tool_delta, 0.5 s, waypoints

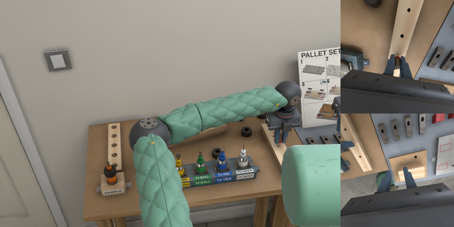R 520 860 939, 0 100 0, 99 0 12, 33. L 337 976 1020, 0 100 0, 99 0 12, 15. Base. Camera 1041, -4 63 78, 100 7 0

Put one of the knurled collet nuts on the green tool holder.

R548475516501500500500 L496469420500500501485 B500500500
